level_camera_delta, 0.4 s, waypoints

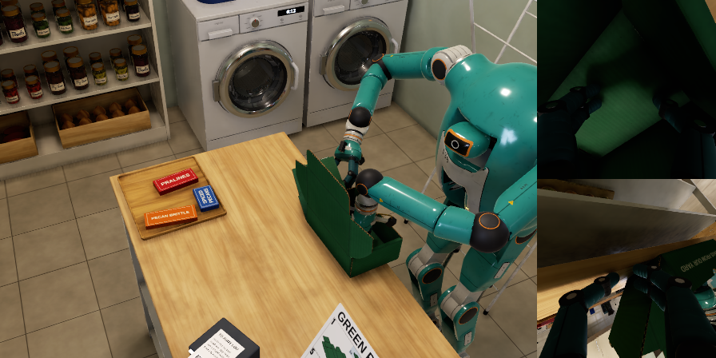R 216 1173 1331, -33 56 -76, 72 -37 -59, 18, tips 0 -18 145, 12 17 147, -12 17 146. L 256 1175 1081, 0 100 1, -35 1 -94, 72, tips 0 46 145, 12 -44 147, -12 -43 147. Base. Camera 2044, 0 65 76, 100 0 0

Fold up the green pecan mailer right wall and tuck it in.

R499480478512493444511t500496500i500504500m500508501 L502512499499501499503t500501500i500500500m500497501 B500500500
